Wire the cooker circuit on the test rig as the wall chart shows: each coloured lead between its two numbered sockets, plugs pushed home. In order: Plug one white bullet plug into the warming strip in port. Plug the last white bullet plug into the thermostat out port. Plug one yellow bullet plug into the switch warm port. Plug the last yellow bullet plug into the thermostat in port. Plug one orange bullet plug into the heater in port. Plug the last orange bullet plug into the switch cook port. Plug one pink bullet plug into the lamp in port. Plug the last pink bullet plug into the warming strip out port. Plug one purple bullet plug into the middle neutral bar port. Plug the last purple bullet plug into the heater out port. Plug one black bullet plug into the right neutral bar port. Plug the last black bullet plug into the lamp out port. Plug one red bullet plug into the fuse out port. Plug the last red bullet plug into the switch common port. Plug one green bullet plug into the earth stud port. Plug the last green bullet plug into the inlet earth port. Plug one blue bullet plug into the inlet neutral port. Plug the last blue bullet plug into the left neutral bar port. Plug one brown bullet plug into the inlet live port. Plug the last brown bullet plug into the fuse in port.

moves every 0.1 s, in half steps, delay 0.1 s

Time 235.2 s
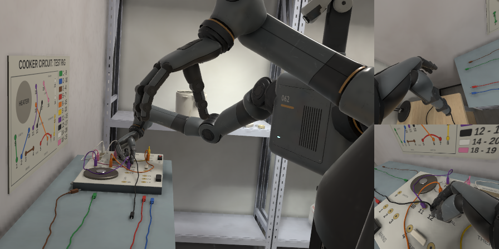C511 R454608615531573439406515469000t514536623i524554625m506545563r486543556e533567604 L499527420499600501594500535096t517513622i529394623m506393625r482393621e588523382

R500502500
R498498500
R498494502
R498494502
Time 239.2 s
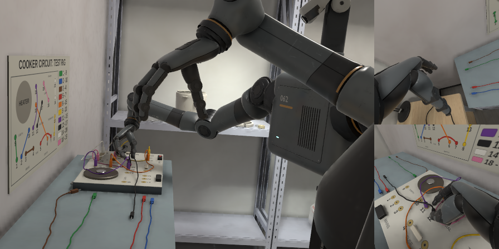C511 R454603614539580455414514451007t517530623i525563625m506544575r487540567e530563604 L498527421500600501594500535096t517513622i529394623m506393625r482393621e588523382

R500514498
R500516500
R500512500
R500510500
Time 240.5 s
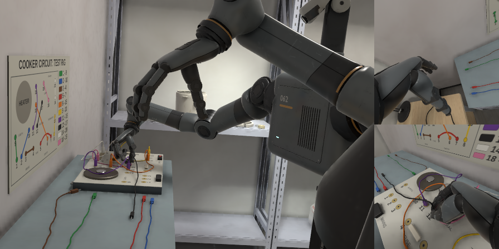C511 R454607614539580455414514451001t517533624i524558625m506544575r487540567e530563604 L498528421500600501594500535096t517513622i529394623m506393625r482393621e588523382

Rt501509497i500492496m500500499r500500499
Rt502519494i499484493m500500497r500500497
R502500500t503525490i498479489
Rt503523491m500500497r500500497
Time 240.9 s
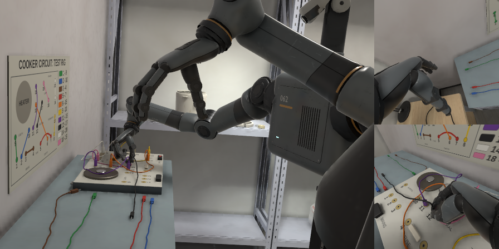C511 R454607614539580455414514451000t516534623i524555624m506544574r487540566e530563604 L498528421500600501594500535096t517513622i529394623m506393625r482393621e588523382

Rm500500497r500500497
Rt506521492m500500497r500500497
Rm500500497r500500497
hold
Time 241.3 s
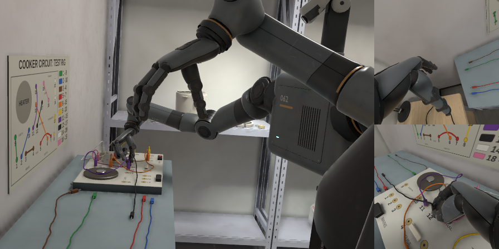C511 R454607614539580455414514451000t514536622i524555624m506544570r487540562e530564604 L498527421500600501594500535096t517513622i529394623m506393625r482393621e588523382

Ri498479489m500500497r500501497
Rt507524491i498477488m500500497
R500502498502498502500t507525489i498475486m500500497r500501498
R499506496505498503500t508526489m500500497r500501498
R502508498504500501500m500501498
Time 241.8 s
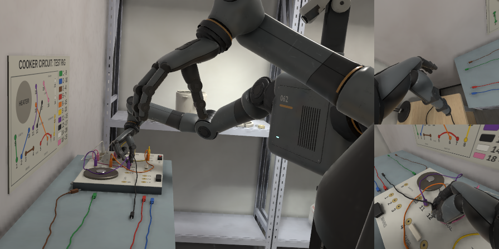C511 R454607614539581455414514451000t514536623i524555624m506544565r487542558e530564604 L498527421500600501594500535096t517513622i529394623m506393625r482393621e588523382

R502512498
R500516498
R500518498
hold
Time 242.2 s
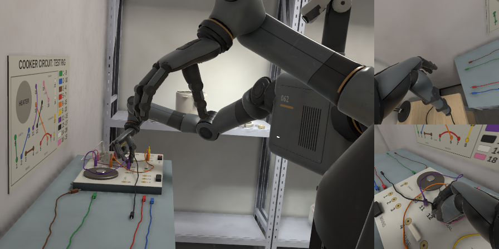C511 R454607614538582457414514451000t515536623i524555624m506545563r486542556e531565604 L498527420499600501594500535096t517513622i529394623m506393625r482393621e588523382

hold
R502510500
R500504500
R500504500
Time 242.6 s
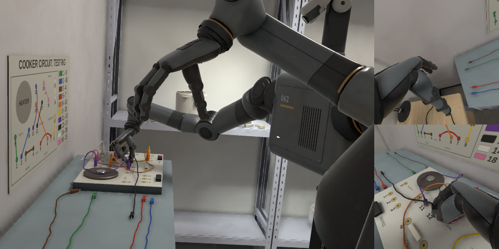C511 R454607614538582457414514451000t515536623i524555624m506545563r486542556e531565604 L498527420499600501594500535096t517513622i529394623m506393625r482393621e588523382

hold
hold
R500498500
R500492500t508525490i498475487r500501500
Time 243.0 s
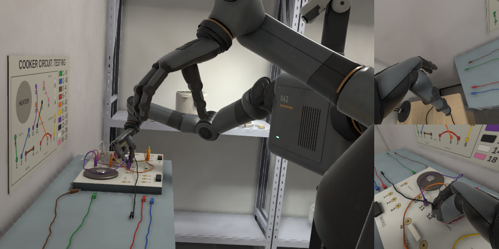C511 R454607614538582457414515451000t515536623i524555624m506545563r486542556e531565604 L498527421500600501594500535096t517513622i529394623m506393625r482393621e588523382

R498488500
R498484498
R500478498
R500478500
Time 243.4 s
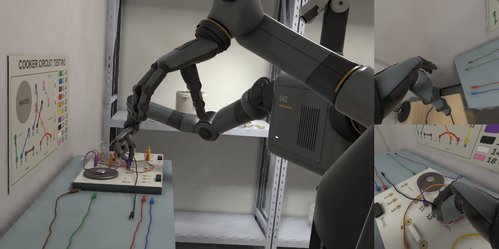C511 R454605614539582457414515451000t515536623i524555625m506545563r486543556e531565604 L498527421500600501594500535096t517513622i529394623m506393625r482393621e588523382

R502484500t509524490i498476487
R502488498
R500492500
R500492500
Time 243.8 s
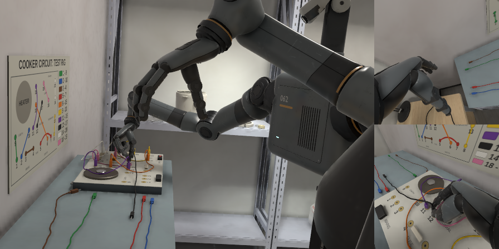C511 R454601613539582457414515451000t516536623i524555625m506545563r486543556e531564604 L498528421500600501594500535096t517513622i529394623m506393625r482393621e588523382

R500492500
R502494500
hold
R500500500
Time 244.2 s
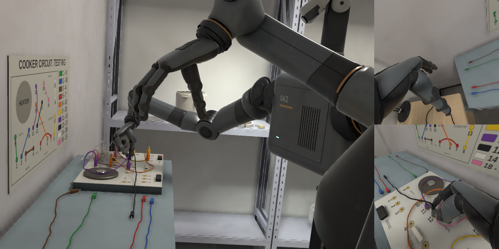C511 R454600614538582457414515451000t516536623i524555625m506545563r486543556e531564605 L498528421500600501594500535096t517513622i529394623m506393625r482393621e588523382

hold
hold
hold
R502500500500512500500
R504502499500524500500
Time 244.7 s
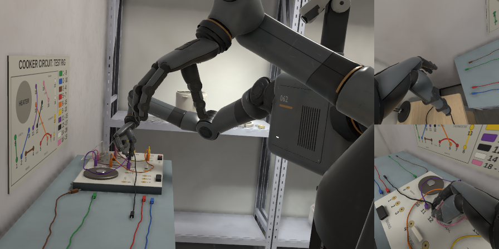C511 R454600614539582457414515451000t516536623i524555625m506545563r486543556e531564605 L498528421500600501594500535096t517513622i529394623m506393625r482393621e588523382

R506506501500528498500
R506506501500528498500
R506504501500528500500
R504504501500528500500
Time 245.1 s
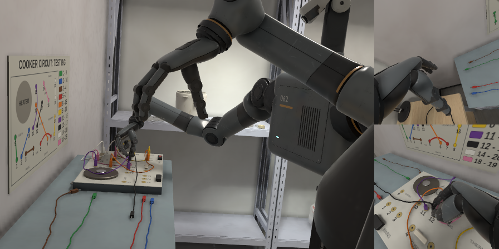C511 R455601614530581450406515468000t516536623i524555625m506545563r486543556e539571605 L498527421500600501594500535096t517513622i529394623m506393625r482393621e588523382

R504504501500528498500
R506504499500528498500
R506506499500526500500
R504506499500524500500t509524490
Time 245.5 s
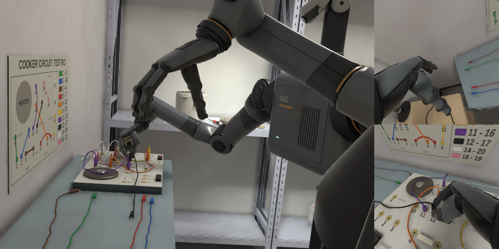C511 R455602613520581445402516489000t516536623i524555625m506545563r486543556e546577603 L498528421500600501594500535096t517513622i529394623m506393625r482393621e588523382

R502508500500516500500
R502510500
R498506502
R497502506
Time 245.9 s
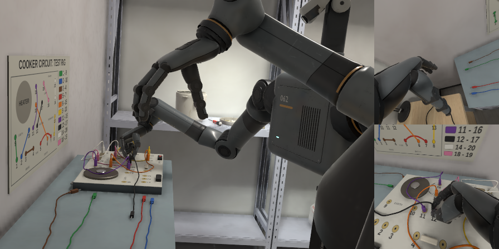C511 R456603613513581443401516501000t516536623i524555625m506545563r486543556e550581602 L498527421500600501594500535096t517513622i529394623m506393625r482393621e588523382

R495500509
R494500513
R492498515
R491498519
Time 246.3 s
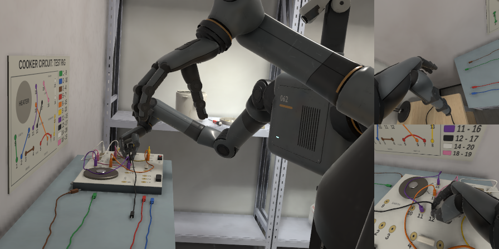C511 R455604615513581443401516500000t517536623i524555625m506545563r486543556e549579602 L498528421500600501594500535096t517513622i529394623m506393625r482393621e588523382

R491500521
R491500521
R489500520
R490498517
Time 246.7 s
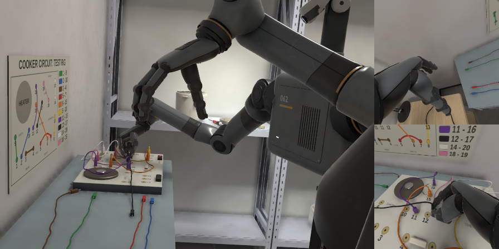C511 R452604620513581443401516500000t517536623i524555625m506545563r486543556e545576604 L498528421500600501594500535096t517513622i529394623m506393625r482393621e588523382

R493492511
R499488504
R503486495
R508486487
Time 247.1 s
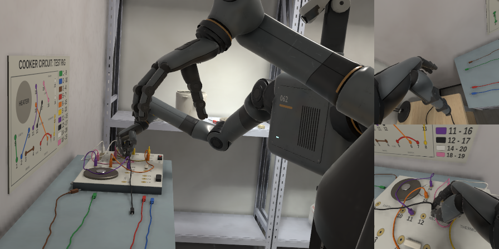C511 R451602622513581443401516500000t517536623i524555625m506545563r486543556e543574605 L498528421500600501594500535096t517513622i529394623m506393625r482393621e588523382

R510490483
R511494478
R511500478
R511504478
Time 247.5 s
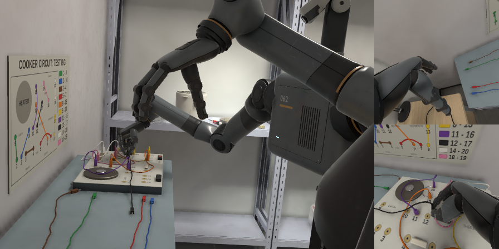C511 R453600619513581443401516501000t517536623i524555625m506545563r486543556e546576604 L498528421500600501594500535096t517513622i529394623m506393625r482393621e588523382

R510506483
R506504487
R503502492
R501502496
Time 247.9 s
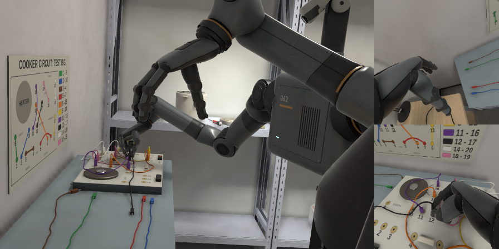C511 R455601615513581443401516501000t517536623i524555625m506545563r486543556e549579603 L498528421500600501594500535096t517513622i529394623m506393625r482393621e588523382

hold
hold
hold
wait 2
R502504500503500504500
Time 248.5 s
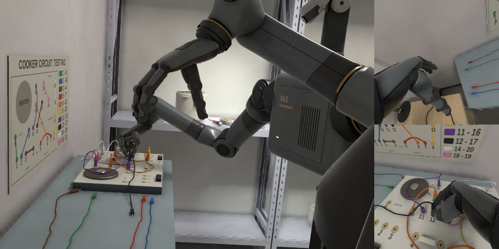C511 R455601614513581443401516500000t517536623i524555625m506545563r486543556e549579602 L498528421500600501594500535096t517513622i529394623m506393625r482393621e588523382

R504508499503500508500
R504510499
R502510500
R500510500
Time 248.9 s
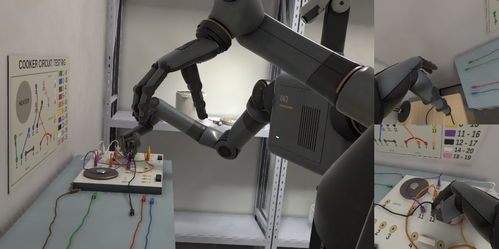C511 R455603614510582444401513501000t517536623i524555625m506545563r486543556e551581602 L498528421500600501594500535096t517513622i529394623m506393625r482393621e588523382

R498510500
R500506500
hold
hold
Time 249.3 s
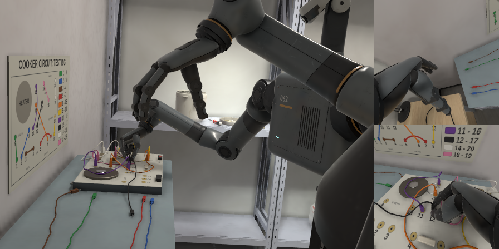C511 R455605614510582444401513501000t517536623i524555625m506545563r486543556e551581601 L498528421500600501594500535096t517513622i529394623m506393625r482393621e588523382

R500502500
Rt509525489i498474485
R500504500502500500500
R500506498t509526489i498473485
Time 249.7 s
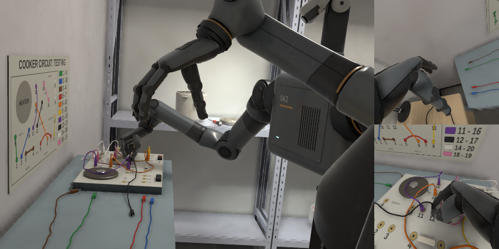C511 R455605614510582444401513501000t517536623i524555625m506545563r486543556e551581601 L498528421500600501594500535096t517513622i529394623m506393625r482393621e588523382

R500512498
R502516498
R502518498
R502518500
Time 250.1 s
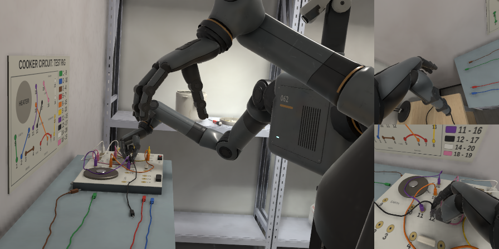C511 R455606614510583445401512501000t519535623i524555624m506545563r486543556e551582601 L498527420500600501594500535096t517513622i529394623m506393625r482393621e588523382

R502522498
R502524498
R501526496t506527488i498474486
R501528496
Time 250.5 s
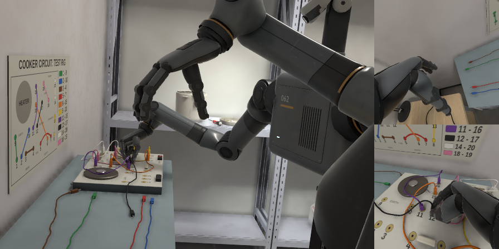C511 R455607614509583445401512501000t519535623i524555624m506545563r486543556e551582601 L498527420499600501594500535096t517513622i529394623m506393625r482393621e588523382

R501530496t501527488i498475486
R501530496
R501528496
hold
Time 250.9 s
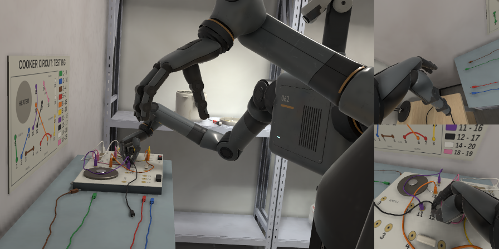C511 R455608614509583445401512501000t516535623i524554624m506545563r486543556e551582601 L498527420499600501594500535096t517513622i529394623m506393625r482393621e588523382

R504516497
R502512500
R502506500
R502502500
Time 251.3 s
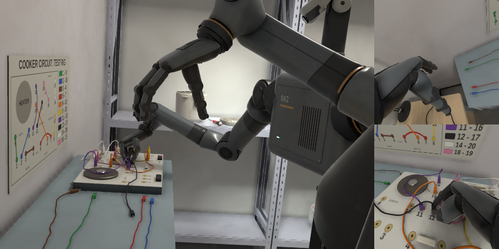C511 R455608614510583445401512501000t515535623i524554624m506545563r486543556e551582601 L498528420500600501594500535096t517513622i529394623m506393625r482393621e588523382

hold
hold
Rt504520493i498481491
Rt502507498i500493497
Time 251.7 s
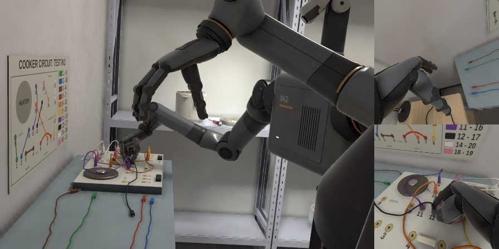C511 R455608614510583445401513501000t514536623i524554624m506545563r486543556e551582601 L498527420500600501594500535096t517513622i529394623m506393625r482393621e588523382

Rt500499500i500501500
Rt500499500i500501500
R500502498t500498500i500501500
Rt500498500i500501500
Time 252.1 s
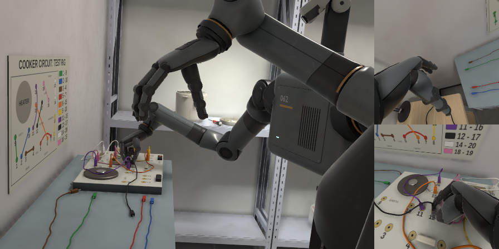C511 R455608614510583445401513501001t514534623i524557624m506545563r486543556e551582601 L498527421500600501594500535096t517513622i529394623m506393625r482393621e588523382

Rt500497500i500502500
hold
Ri500502500m500500501
Rt501500500i500503500m500499505r500499504
Rt502500500m500500506r500499505
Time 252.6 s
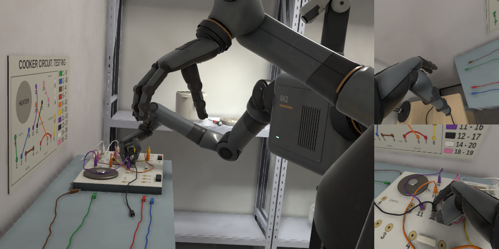C511 R455608614510583445401513501005t514531623i525559624m506545564r486543557e551582601 L498527421500600501594500535096t517513622i529394623m506393625r482393621e588523382

Rt502500501m500500506r500499505
R500496502i500501501m500500506r500499505
R501476504m500499505r500499505
R498452502t501500500i500501500r500499504
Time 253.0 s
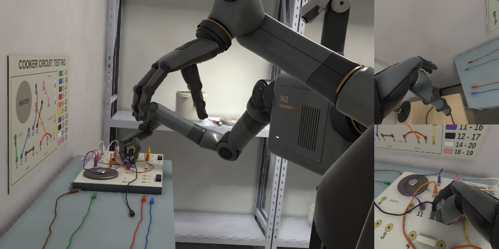C511 R455607614510583445401513501006t516531624i525562625m506544572r487541564e551582601 L498528421500600501594500535096t517513622i529394623m506393625r482393621e588523382

R500434484r500499502
R505428459m500500501
R510444422502498498500
R514466393
